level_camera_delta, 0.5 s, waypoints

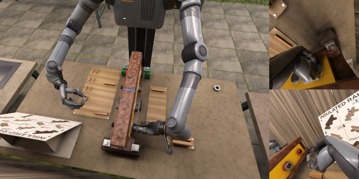R -282 651 319, 92 34 -18, -16 -8 -98, 30, tips 17 22 123, 25 68 124, 6 68 124, -14 43 56. L 2 684 183, -99 1 15, -5 -97 -25, 31, tips 16 -21 123, 25 -68 124, 6 -68 125, -13 -42 57. Base. Camera 795, 0 86 51, 100 0 0

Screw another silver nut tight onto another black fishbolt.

R571522408474493471485t504531490i499484495m500485494r500500500 L500500500500500501485t504468490i499515495m500518493r500500500 B500500500
